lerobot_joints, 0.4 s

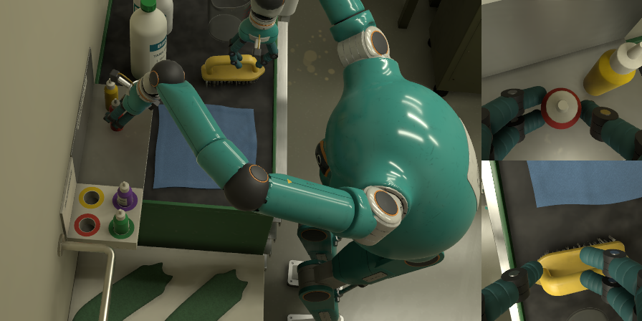R joints 153 77 -82 119 128 -98 77, 368 -156 112, 8 0 -100, 100 0 8, 32, tips 0 -25 145, 12 24 147, -12 24 147. L joints 142 44 -94 74 -81 66 -47, 666 -7 67, 49 -18 -85, -34 -94 1, 26, tips 0 22 146, 12 -21 147, -12 -21 147. Torso joints 375. Base. Camera 485 1044 1563, -6 -53 -84, -99 -4 10
{"right_j1.pos": 153.3, "right_j2.pos": 77.4, "right_j3.pos": -82.0, "right_j4.pos": 119.1, "right_j5.pos": 127.5, "right_j6.pos": -97.8, "right_j7.pos": 76.8, "right_grip.pos": 25, "right_thumb_x.pos": 0.0, "right_thumb_y.pos": -25.0, "right_thumb_z.pos": 145.3, "right_index_x.pos": 11.5, "right_index_y.pos": 23.6, "right_index_z.pos": 146.7, "right_middle_x.pos": -11.5, "right_middle_y.pos": 23.6, "right_middle_z.pos": 146.7, "left_j1.pos": 142.4, "left_j2.pos": 43.7, "left_j3.pos": -94.1, "left_j4.pos": 74.2, "left_j5.pos": -81.5, "left_j6.pos": 66.1, "left_j7.pos": -47.3, "left_grip.pos": 21, "left_thumb_x.pos": 0.0, "left_thumb_y.pos": 22.2, "left_thumb_z.pos": 145.6, "left_index_x.pos": 11.5, "left_index_y.pos": -20.8, "left_index_z.pos": 146.8, "left_middle_x.pos": -11.5, "left_middle_y.pos": -21.1, "left_middle_z.pos": 146.9, "t1.pos": 375.5, "forward.pos": 0.0, "left.pos": 0.0, "turn_left.pos": 0.0}

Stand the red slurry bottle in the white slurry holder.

{"right_j1.pos": 153.4, "right_j2.pos": 77.4, "right_j3.pos": -82.0, "right_j4.pos": 119.2, "right_j5.pos": 127.5, "right_j6.pos": -97.8, "right_j7.pos": 76.9, "right_grip.pos": 26, "right_thumb_x.pos": 0.0, "right_thumb_y.pos": -25.3, "right_thumb_z.pos": 144.9, "right_index_x.pos": 11.5, "right_index_y.pos": 23.5, "right_index_z.pos": 146.4, "right_middle_x.pos": -11.5, "right_middle_y.pos": 23.5, "right_middle_z.pos": 146.4, "left_j1.pos": 143.5, "left_j2.pos": 43.7, "left_j3.pos": -93.1, "left_j4.pos": 72.3, "left_j5.pos": -80.3, "left_j6.pos": 68.0, "left_j7.pos": -49.1, "left_grip.pos": 8, "left_thumb_x.pos": 0.0, "left_thumb_y.pos": 11.5, "left_thumb_z.pos": 141.8, "left_index_x.pos": 11.5, "left_index_y.pos": -12.9, "left_index_z.pos": 143.8, "left_middle_x.pos": -11.5, "left_middle_y.pos": -13.1, "left_middle_z.pos": 143.9, "t1.pos": 375.5, "forward.pos": 0.0, "left.pos": 0.0, "turn_left.pos": 0.0}
